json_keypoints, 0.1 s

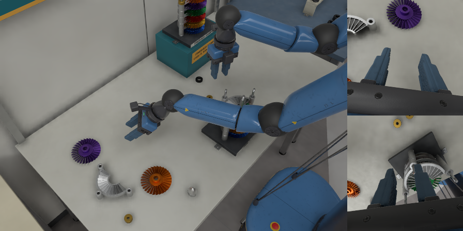R 527 163 249, 0 1 -100, -39 -92 0, 33. L 657 496 110, 50 50 -71, 71 -71 0, 49. Base. Camera 101 851 1004, 43 -45 -78, -73 -68 -1
{"right": {"points": [527.4, 162.8, 369.2, 537.3, 187.8, 249.3, 516.9, 139.1, 249.1]}, "left": {"points": [596.9, 436.5, 195.3, 681.4, 471.9, 110.3, 632.4, 521.1, 110.4]}, "base": [0.0, 0.0, 0.000]}

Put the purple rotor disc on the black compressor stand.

{"right": {"points": [530.3, 166.3, 367.2, 539.9, 190.9, 247.2, 519.5, 142.2, 247.2]}, "left": {"points": [599.4, 439.6, 192.2, 683.6, 474.6, 106.9, 634.7, 523.8, 107.0]}, "base": [22.3, 21.0, 0.000]}
